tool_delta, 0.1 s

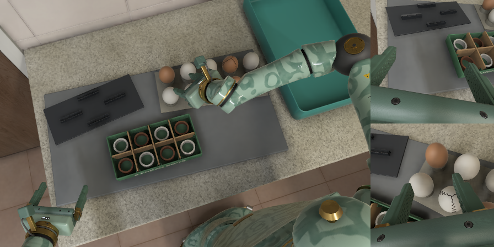R -4 899 437, -51 71 49, 69 0 73, 57. L -321 871 121, 6 54 84, 100 0 -7, 100. Base. Camera 1044, 0 94 33, 100 0 0

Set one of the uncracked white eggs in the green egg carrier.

R500499500 L499499500500500500500 B505478533
